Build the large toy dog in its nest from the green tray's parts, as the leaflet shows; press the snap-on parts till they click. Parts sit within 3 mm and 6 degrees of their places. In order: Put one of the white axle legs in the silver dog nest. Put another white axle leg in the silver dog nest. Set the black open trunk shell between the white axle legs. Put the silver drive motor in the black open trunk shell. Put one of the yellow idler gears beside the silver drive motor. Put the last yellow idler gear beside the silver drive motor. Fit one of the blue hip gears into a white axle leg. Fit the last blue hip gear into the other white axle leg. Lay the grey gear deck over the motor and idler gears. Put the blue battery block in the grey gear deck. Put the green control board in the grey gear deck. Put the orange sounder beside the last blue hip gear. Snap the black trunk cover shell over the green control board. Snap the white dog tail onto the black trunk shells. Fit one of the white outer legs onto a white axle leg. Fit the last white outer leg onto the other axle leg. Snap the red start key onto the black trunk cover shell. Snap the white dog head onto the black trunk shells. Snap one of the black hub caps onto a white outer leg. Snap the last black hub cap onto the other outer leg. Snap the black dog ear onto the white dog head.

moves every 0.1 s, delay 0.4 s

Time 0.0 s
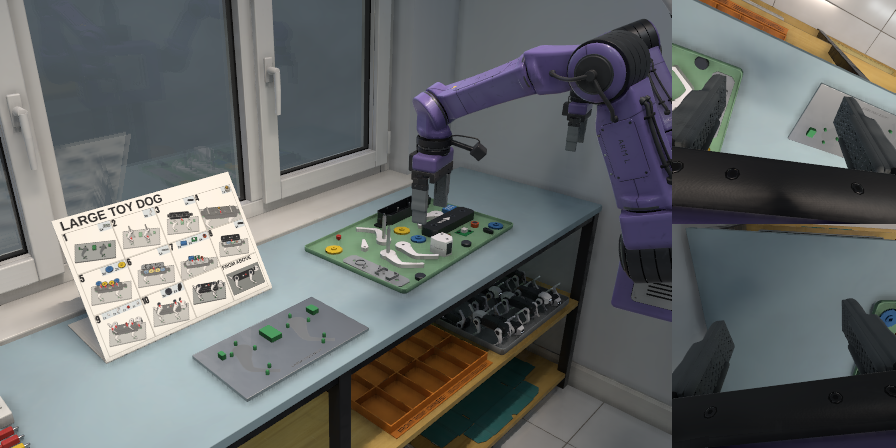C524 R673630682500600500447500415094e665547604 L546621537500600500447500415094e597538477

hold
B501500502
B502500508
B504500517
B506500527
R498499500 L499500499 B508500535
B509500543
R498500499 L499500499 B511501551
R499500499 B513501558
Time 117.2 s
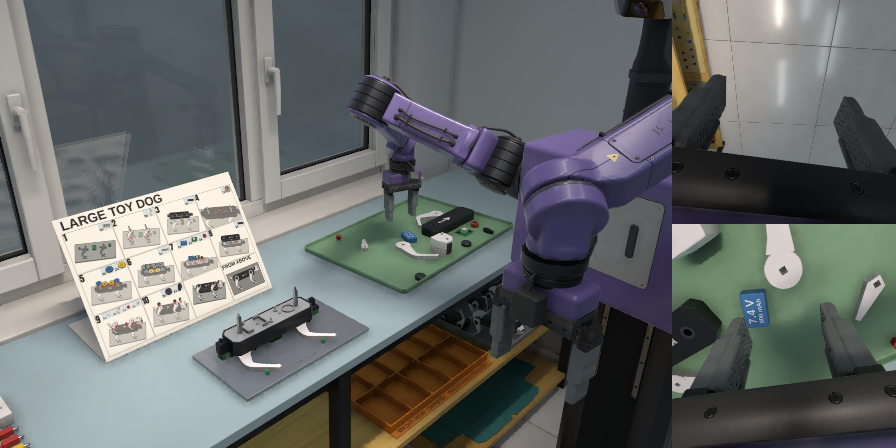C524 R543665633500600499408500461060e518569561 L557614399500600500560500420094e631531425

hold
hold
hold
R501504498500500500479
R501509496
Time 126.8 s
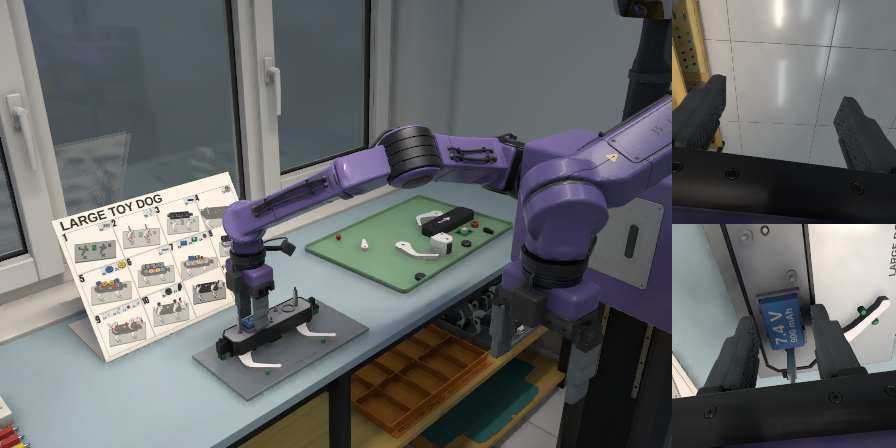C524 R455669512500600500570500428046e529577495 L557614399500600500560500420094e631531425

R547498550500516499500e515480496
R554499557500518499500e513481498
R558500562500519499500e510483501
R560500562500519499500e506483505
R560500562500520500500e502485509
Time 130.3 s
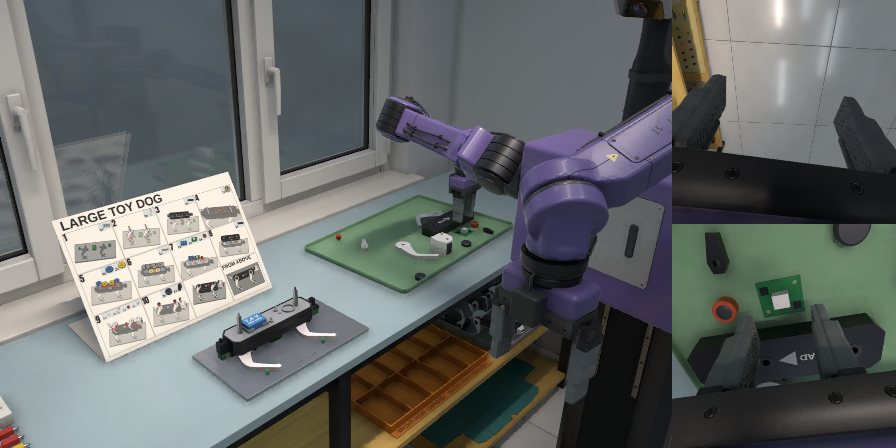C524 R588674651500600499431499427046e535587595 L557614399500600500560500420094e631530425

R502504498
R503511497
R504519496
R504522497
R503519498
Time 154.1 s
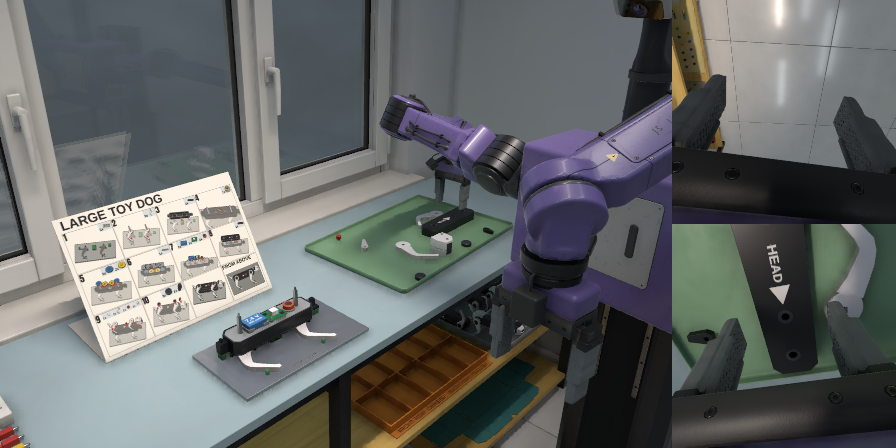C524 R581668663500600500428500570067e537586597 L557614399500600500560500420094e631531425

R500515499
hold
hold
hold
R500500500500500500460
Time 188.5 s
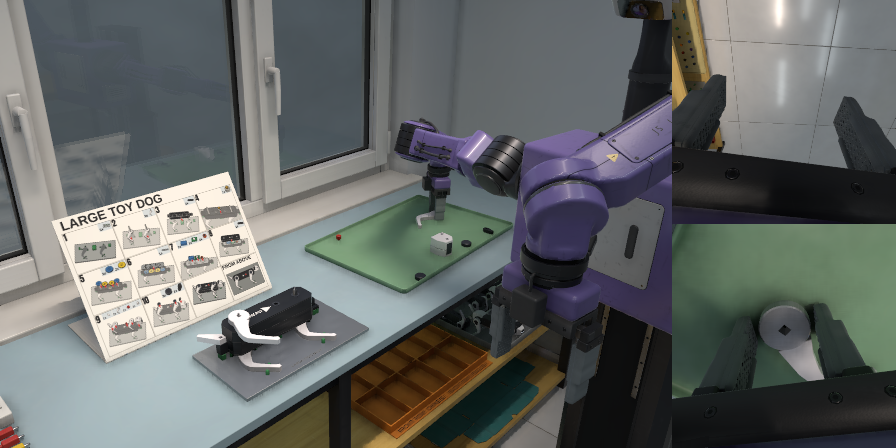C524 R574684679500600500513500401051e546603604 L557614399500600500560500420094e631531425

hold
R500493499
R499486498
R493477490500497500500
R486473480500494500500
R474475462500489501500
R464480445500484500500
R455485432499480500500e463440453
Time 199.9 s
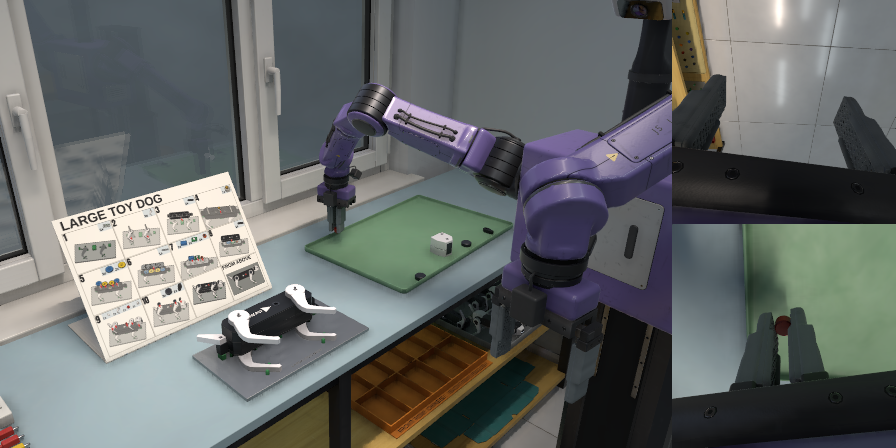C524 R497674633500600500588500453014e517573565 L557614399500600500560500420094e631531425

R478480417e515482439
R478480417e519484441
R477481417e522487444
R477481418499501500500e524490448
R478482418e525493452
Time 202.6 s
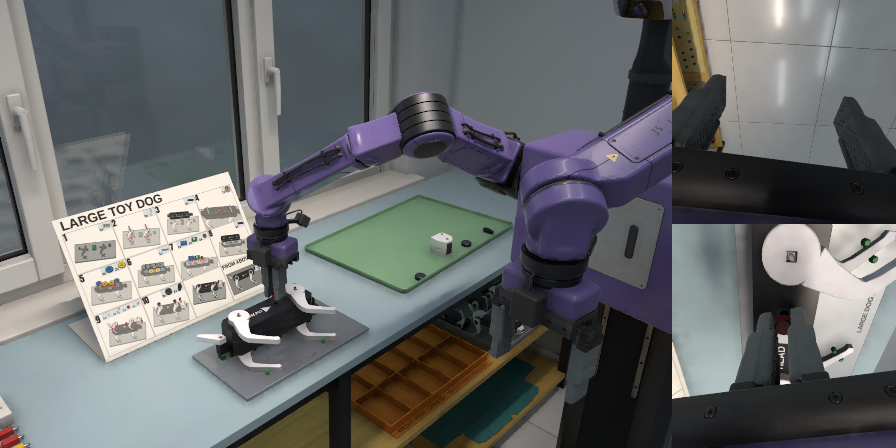C524 R466660523500600500586500449014e534565497 L557614399500600500560500420094e631531425

R500506499
R500506500
R500506500
R500506500
R500506500
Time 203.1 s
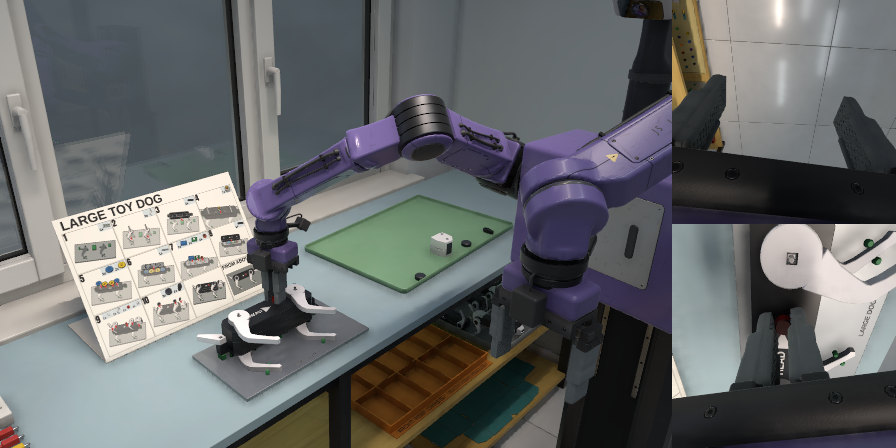C524 R466663522500600500586500449014e533566497 L557614399500600500560500420094e631531425

R500507500
R500508500
R499501500
hold
hold
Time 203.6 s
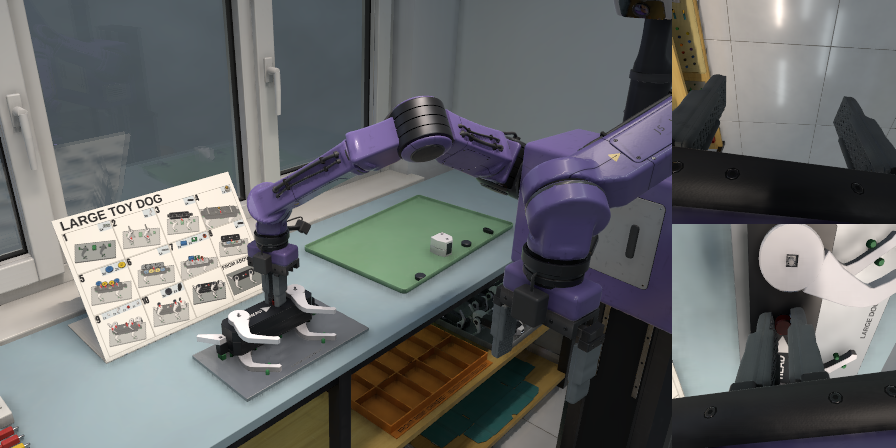C524 R466664522500600500586500449014e533566497 L557614399500600500560500420094e631531425

hold
R500501500
hold
R500501500500500500517
hold
hold
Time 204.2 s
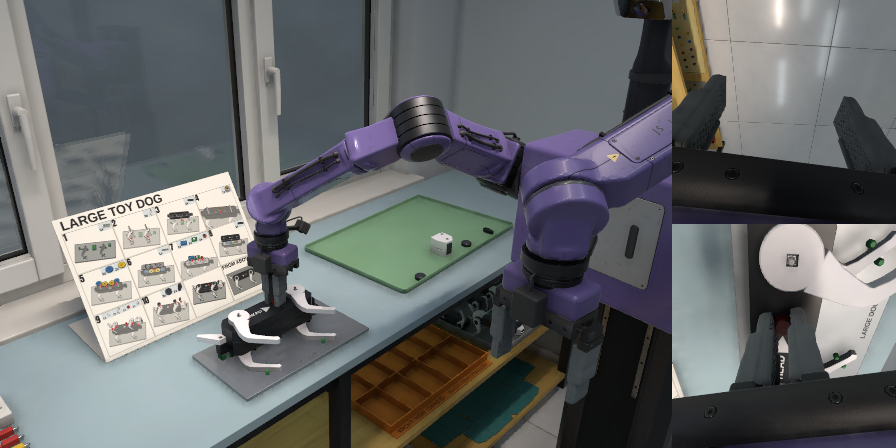C524 R466664522500600500586500449014e533566497 L557614399500600500560500420094e631531425

hold
R501497500
R501491500
R502483503500503500500
R505476508500510500500
R511476517500520500500
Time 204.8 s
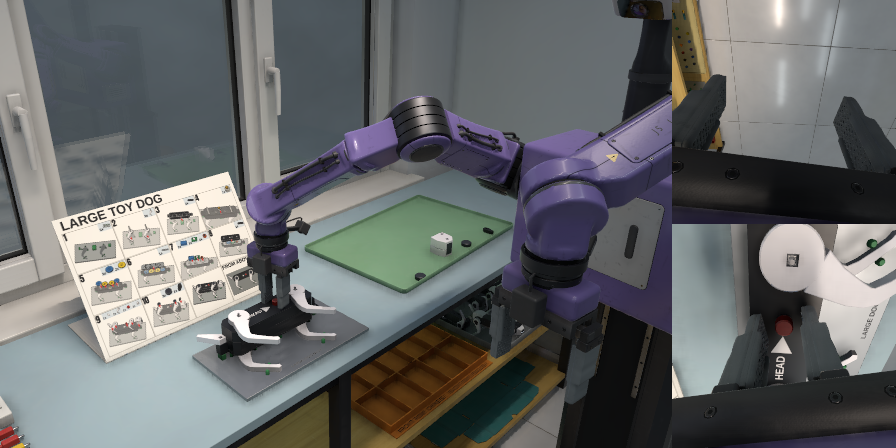C524 R466665522500600500586500449031e533566497 L557614399500600500560500420094e631531425

R518484527500533500500e508488501
R523493535500543500500e505492501
R527498540500550500500e503494502
R529500542500553499500e501494504
R531500543500554499500e500494505
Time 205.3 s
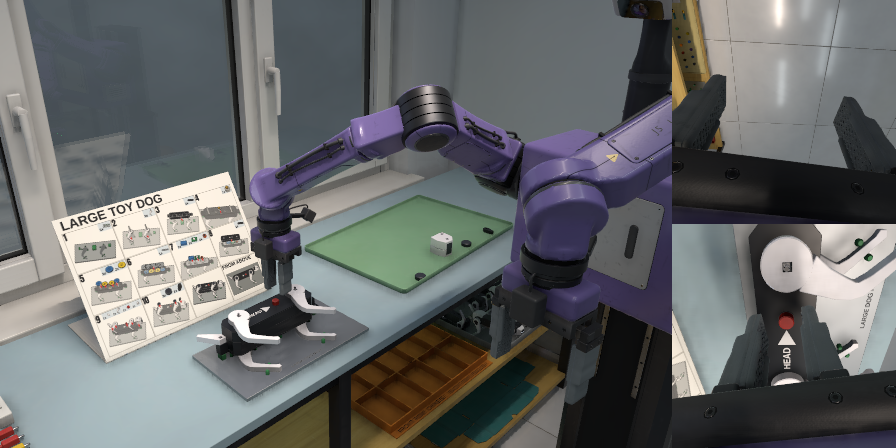C524 R468657526500600500578500438031e535562498 L557614399500600500560500420094e631531425

R532500543500555500500e499495506
R533500542500555500500e498495507
R534500541500555500500e497496508
R534500541500554499500e495496509
R534500540501554499540e494497510
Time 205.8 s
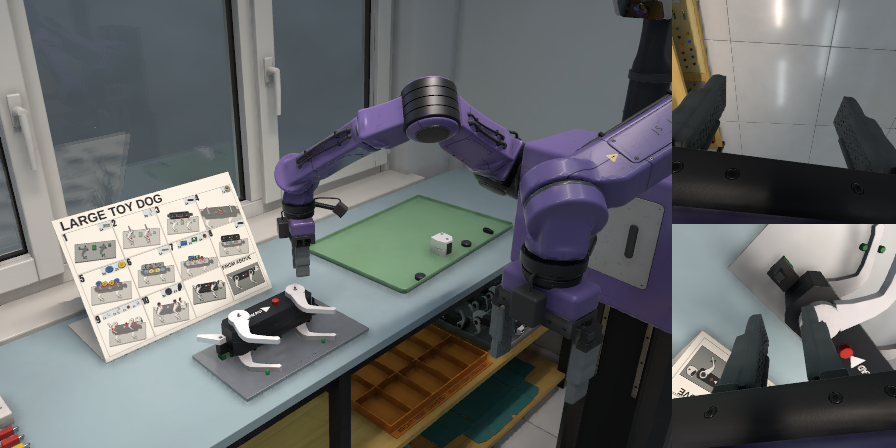C524 R480656543500600500515500401031e537559499 L557614399500600500560500420094e631531425

R535500540501554499540e493497511
R536500539501555500534e493497513
R537500538500555500500e492497514
R538500537500555500500e490498516
R538500536500554499500e489498518
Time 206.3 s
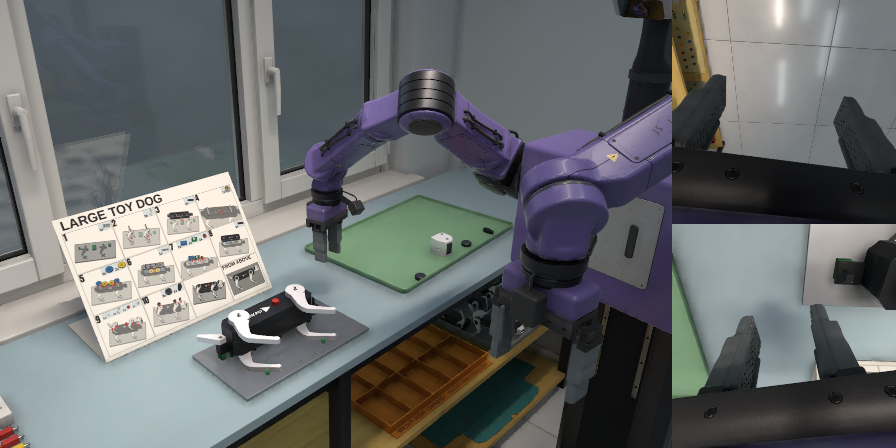C524 R494656560500600500439500421060e535556502 L557614399500600500560500420094e631531425

R539500536500554499500e488499520
R539500535501554499500e488499522
R540500535501554500500e488500524
R541500534501554500500e488500526
R542500533500555500500e487501529
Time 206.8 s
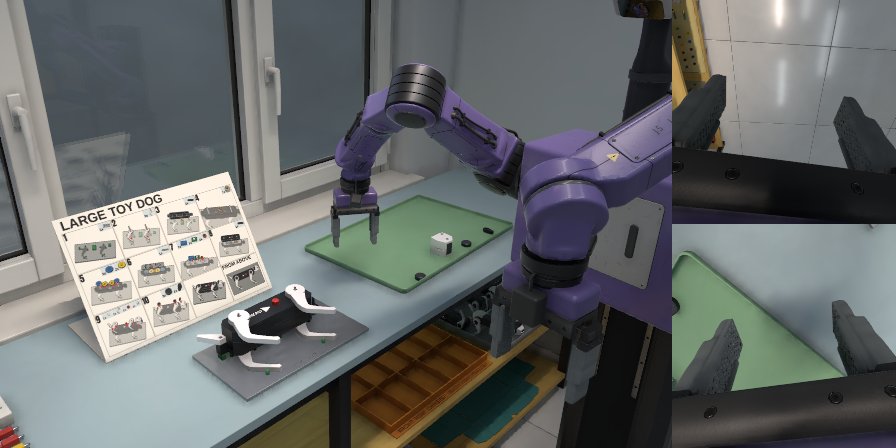C524 R510656576500600499401500490079e532555509 L557614399500600500560500420094e631531425

R542500532500555499500e487502530
R542500532500554499500e488502533
R543500531501554499500e489503535
R544500530501554500500e491503537
R545500529501555500500e492504539
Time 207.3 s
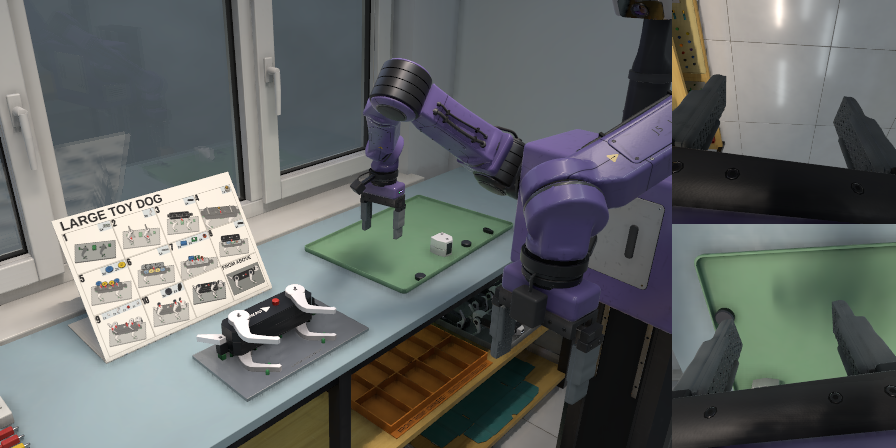C524 R527656591499600499424500565079e527555520 L557614399500600501560500420094e631531425

R545500528501555500500e494505541
R545499528500554499500e496506543
R545500527500554499500e498507544
R545502526500553499500e500509546
R542508523501549500500e502511546
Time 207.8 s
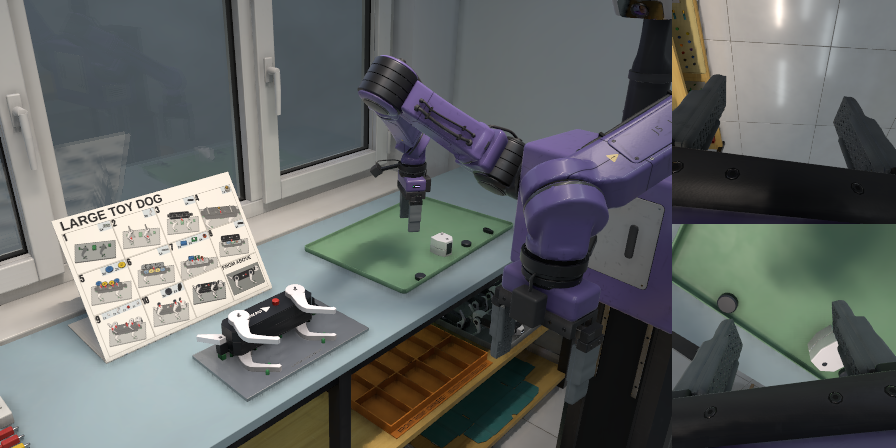C524 R546656604499600500495500600079e522556536 L557614399500600500560500420094e631531425

R535517519501541500500
R525522513501529499500
R515521507500517499500
R506515503
hold
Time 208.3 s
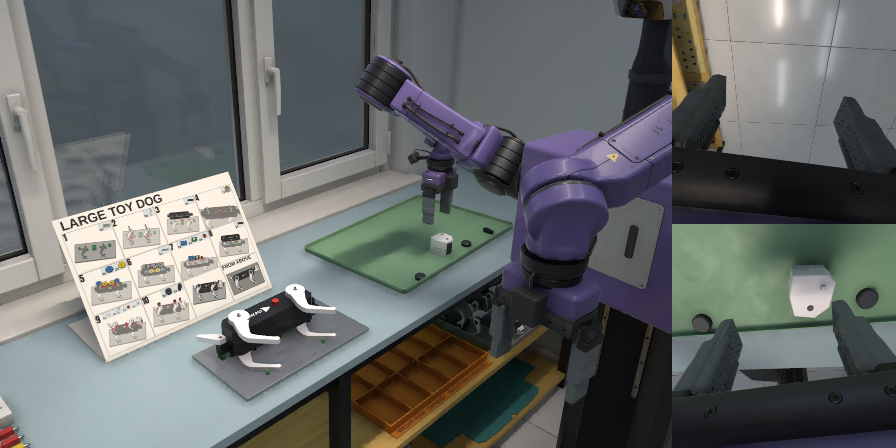C524 R564658615499600500566501575079e522559555 L557614399500600500560500420094e631531425

hold
R500500500501500500500
hold
hold
R499503502500501500479
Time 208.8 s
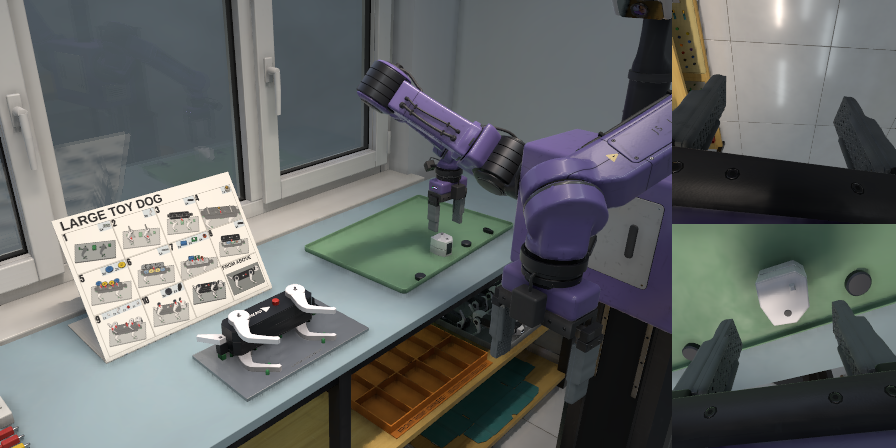C524 R569664617500600500580500560079e523562566 L557614399500600500560500420094e631531425

R498507503
R497516504500502500500
R497524505500502500500
R498530504500502500500
R500530502
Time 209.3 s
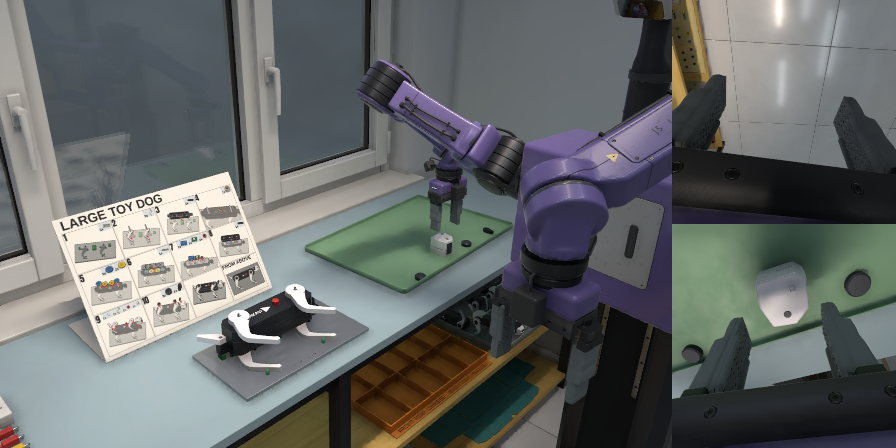C524 R569665618500600500581500559058e523562566 L557614399500600500560500420094e631531425

R500524500
R500516499
R500508500
hold
hold
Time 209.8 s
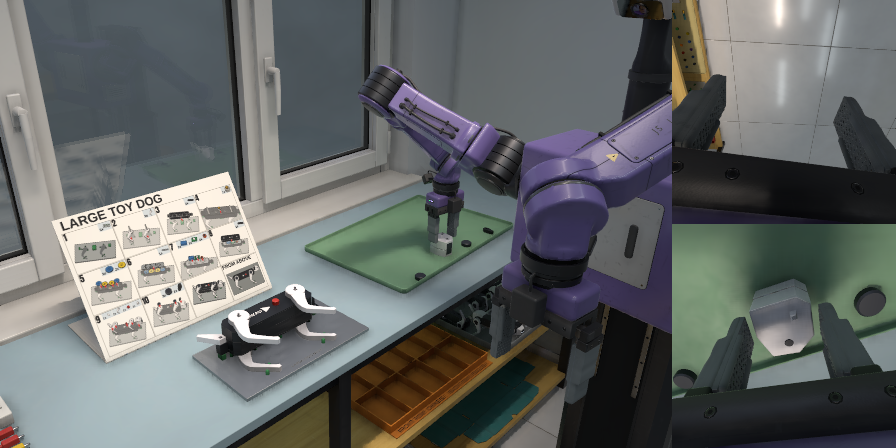C524 R568675619500600500582500557058e524566572 L557614399500600500560500420094e631531425

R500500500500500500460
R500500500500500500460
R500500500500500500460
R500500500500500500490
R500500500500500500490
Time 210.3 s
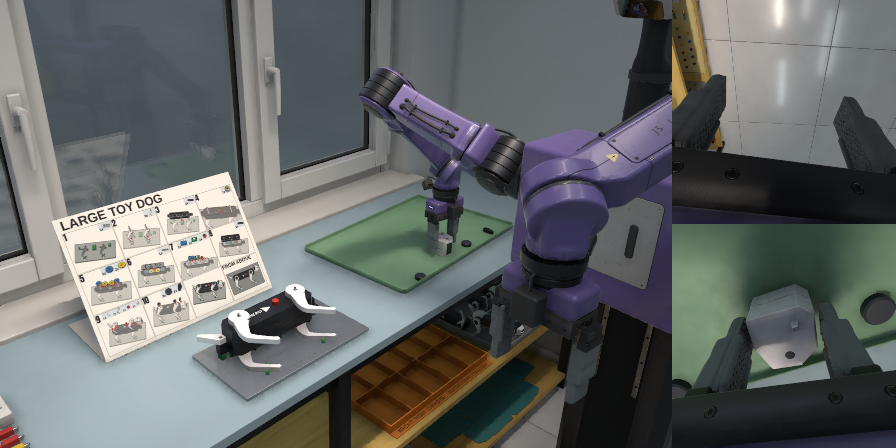C524 R568679619500600500582500557057e524568574 L557614399500600500560500420094e631531425

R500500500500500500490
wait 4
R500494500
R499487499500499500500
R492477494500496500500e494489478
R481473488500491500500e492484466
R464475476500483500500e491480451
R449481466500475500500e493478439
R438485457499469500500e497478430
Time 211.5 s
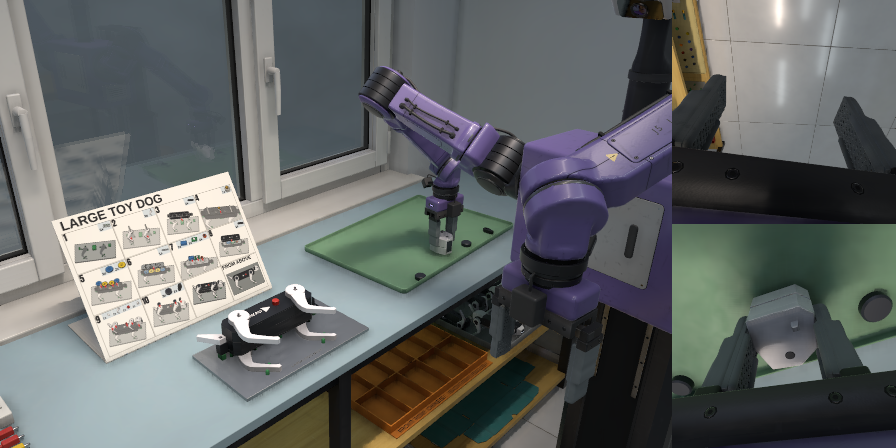C524 R568676619500600500582500558048e524567573 L557614399500600500560500420094e631531425

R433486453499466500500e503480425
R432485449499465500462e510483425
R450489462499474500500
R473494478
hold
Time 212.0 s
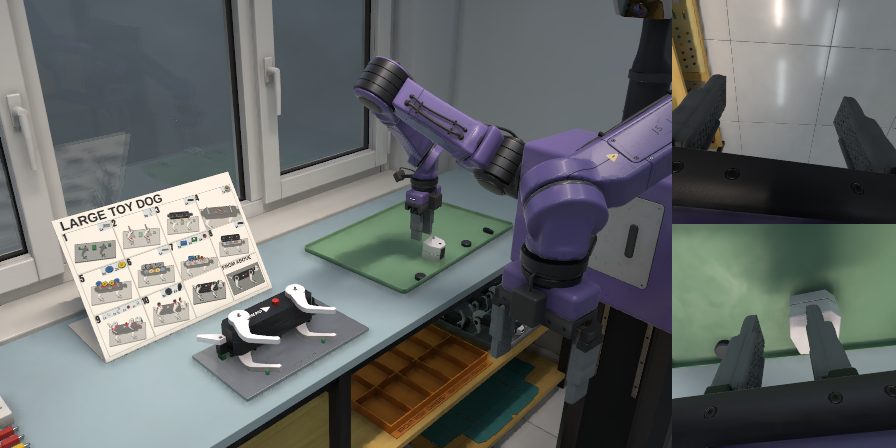C524 R550667607500600501560499580038e521559552 L557614399500600500560500420094e631531425

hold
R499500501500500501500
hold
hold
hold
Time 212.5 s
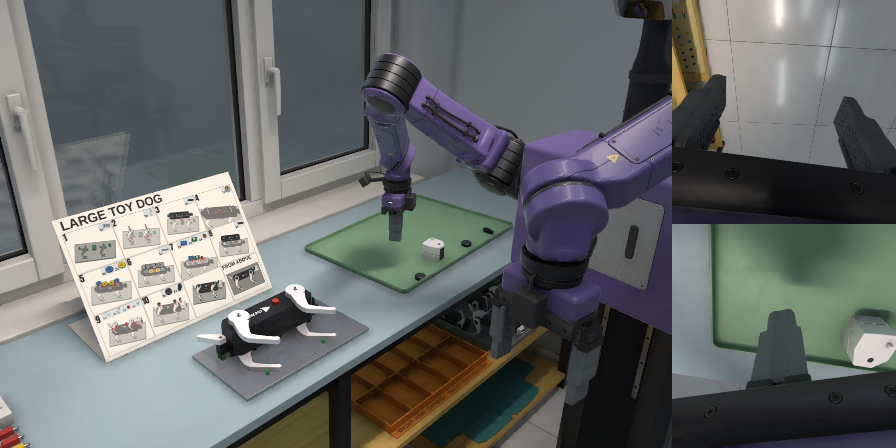C524 R534664595501600500536500593000e524555532 L557614399500600500560500420094e631531425

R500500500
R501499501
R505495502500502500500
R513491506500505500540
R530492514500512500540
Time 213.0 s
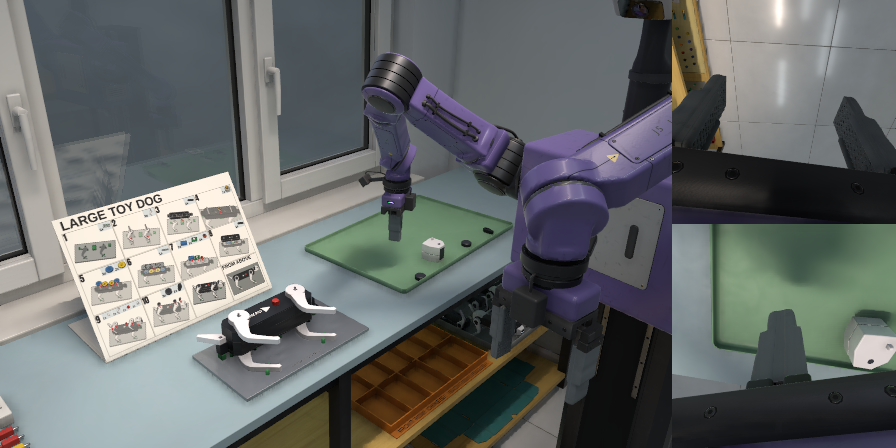C524 R534664595500600500536500593000e524554532 L557614399500600500560500420094e631531425

R547496523500519500540e496502533
R561499530500525500540e494506548
R564501532500526500539e495510554
R553504526500521500500
R538507518500514499500
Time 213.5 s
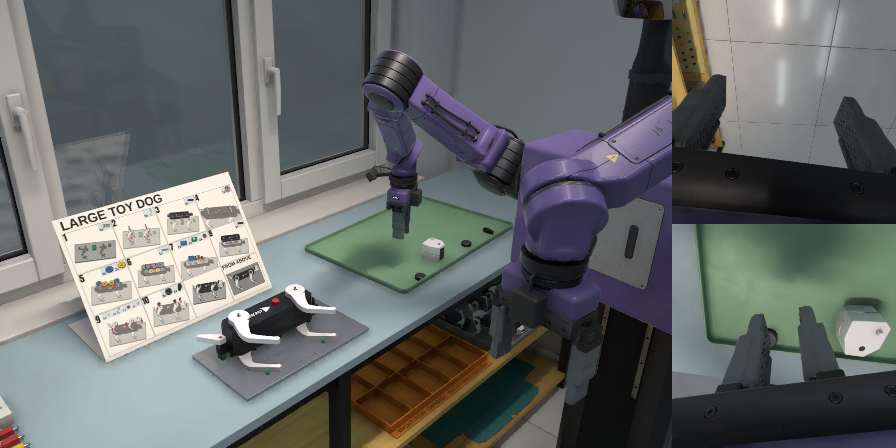C524 R540661598500600500543500590039e524553534 L557614398500600501560500420094e631531425

R520508509500507499500
R508507504
hold
R500502500
hold
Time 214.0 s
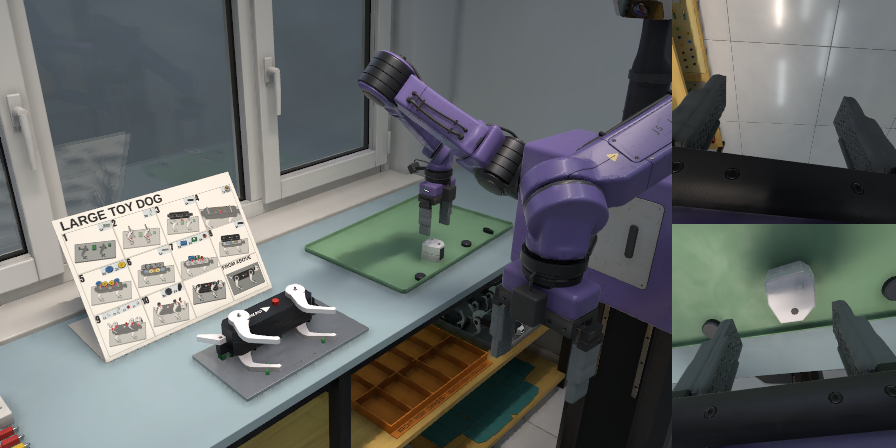C524 R562663609499600500568501573079e523556554 L557614399500600500560500420094e631531425

hold
R499503501500501500479
R497507502
R496516503
R495524504501501500500
R497530503
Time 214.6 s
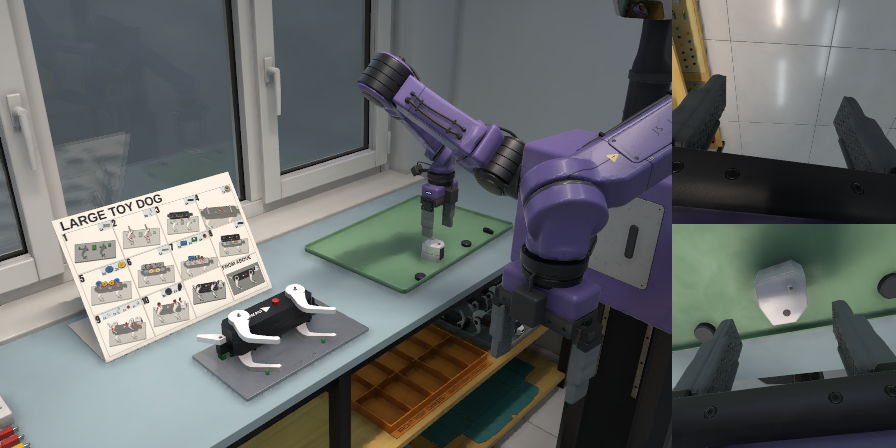C524 R563664609500600500569500572079e523557557 L557614399500600500560500420094e631531425

R498531501
R500524500
R500516500
R500508500
R500503500
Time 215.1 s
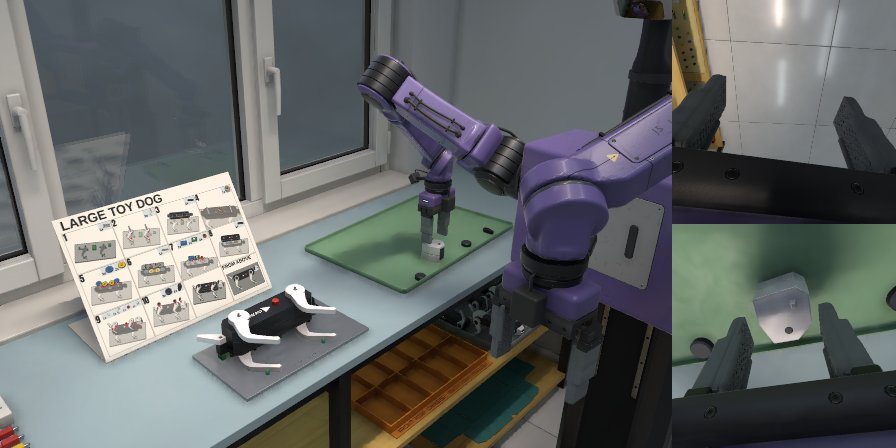C524 R561671611500600500570500571058e523560562 L557614399500600500560500420094e631531425

hold
R500500500500500500460
R500500500500500500460
R500500500500500500460
R500500500500500500490
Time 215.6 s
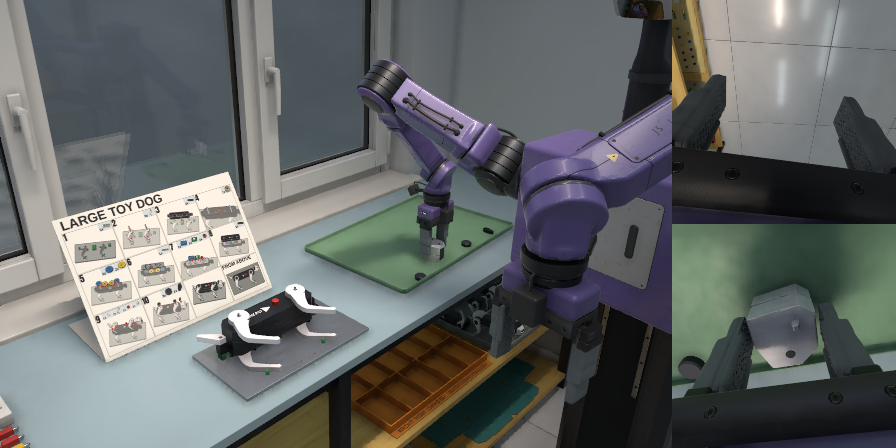C524 R561678611500600500571500571058e523563567 L557614399500600500560500420094e631531425

R500500500500500500490
R500500500500500500490
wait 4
R500493500
R498486499500499500500e498495488
R491477494500496500500e497489475
R480473488500491500500e497485462
R462475476500482500500e499481447
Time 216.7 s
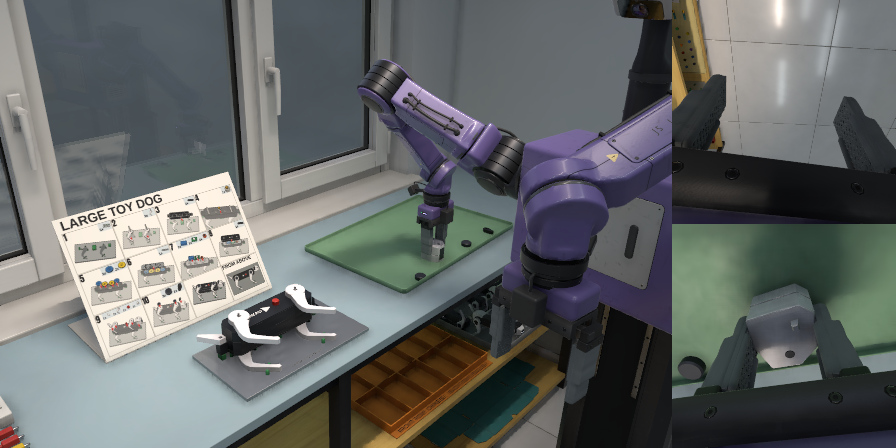C524 R561678611500600500571500571048e523563567 L557614399500600500560500420094e631531425

R445479466499474500500e502481436
R434482457499468500500e507482429
R429483452499466500500e513485427
R429483448500465500500e518488429
R430483446500464500500e522492435
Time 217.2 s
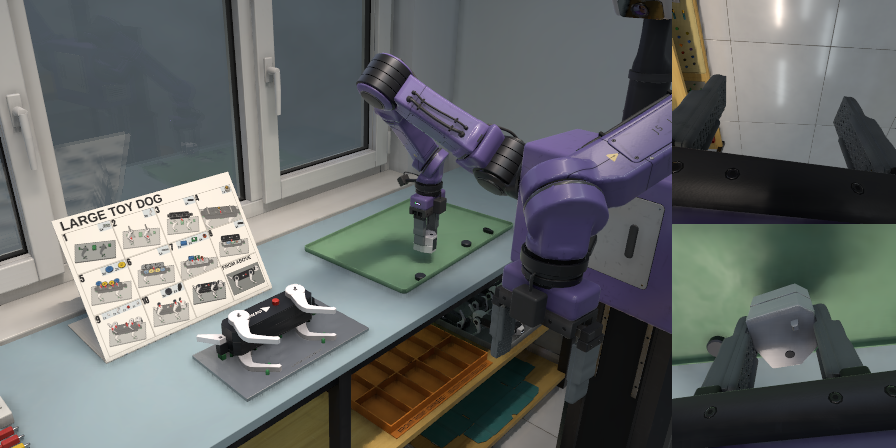C524 R553669606500600501561499580048e522558555 L557614399500600500560500420094e631531425

R431483443499464500500e524494442
R432483442499464500500e525497450
R434483440499464500500e524499457
R435483438499464501500e522501464
R438485436499464501500e519503471
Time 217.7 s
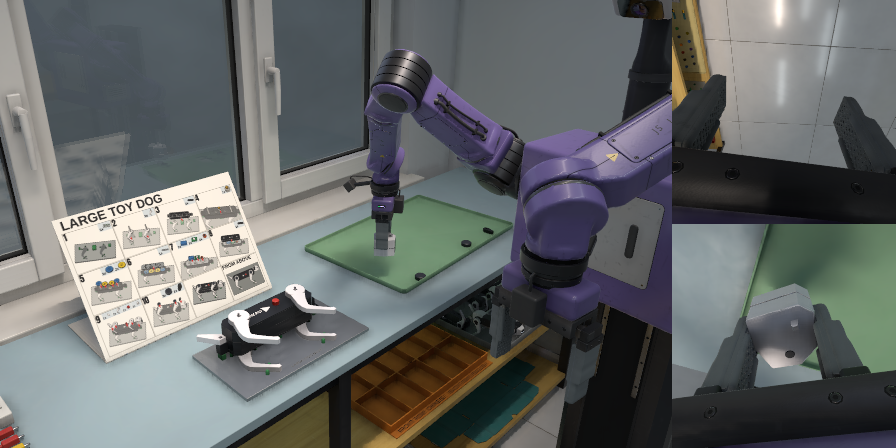C524 R523662585500600501515499599048e527552524 L557614399500600500560500420094e631531425

R441488437499466501500e513505478
R451497445499471500500e505508485
R462507456499477500500e498511491
R476521472499485500500e491514496
R487529486499492501500e487515500
